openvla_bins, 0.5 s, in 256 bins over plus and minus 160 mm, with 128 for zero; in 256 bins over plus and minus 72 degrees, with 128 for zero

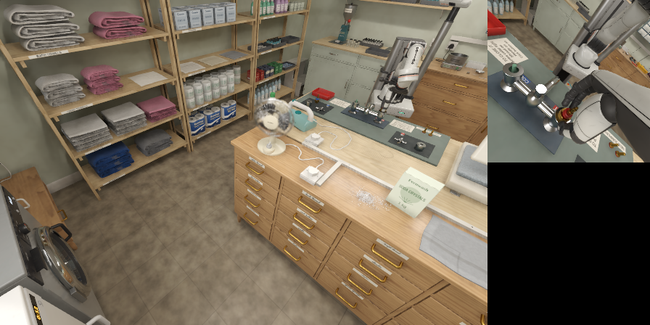R 920 -357 1455, -5 74 67, 53 -55 65, 36, tips 21 38 176, 34 95 178, 9 95 177, -14 57 94, -30 55 85. Base. Camera 1662, 2 -75 -66

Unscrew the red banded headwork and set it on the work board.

128 128 128 127 161 156 66 128 128 128 128 128 128 128 128 128 128 128 128 128 128 128 128 128 128
